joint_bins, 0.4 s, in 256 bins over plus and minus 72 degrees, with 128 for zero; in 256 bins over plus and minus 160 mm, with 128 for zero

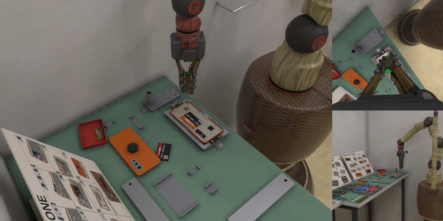R joints 9 -10 28 109 0 53 -72, 451 -67 948, 0 0 -100, -89 46 0, 10. Torso joints 90. Base. Camera 843 512 1567, -33 -61 -72, -86 51 -4

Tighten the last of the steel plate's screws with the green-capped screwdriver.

128 128 129 128 128 127 74 0 128 128 128 128
